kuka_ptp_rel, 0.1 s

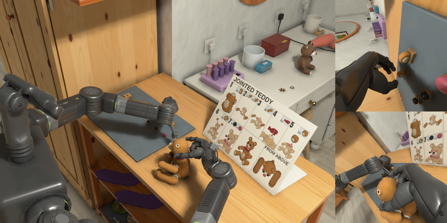R joints 68 27 -56 71 128 -55 10, 548 21 148, -52 81 -27, 84 54 -1, 59, tips 15 -4 124, 15 97 126, 6 43 74, -10 40 66, -21 39 59. L joints 85 27 -90 67 19 -93 33, 648 361 56, -15 82 -56, -98 -18 0, 23, tips 15 -28 124, 24 -66 126, 6 -66 125, -10 -40 66, -22 -39 60. Torso joints 212. Base. Camera 27 -764 1028, 40 69 -61, 86 -51 -1

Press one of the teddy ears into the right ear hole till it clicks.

R: PTP_REL {A1 0.00, A2 -0.08, A3 -0.01, A4 -0.07, A5 -0.03, A6 0.02, A7 -0.02}
R: GRIP(58.1)
L: GRIP(22.8)
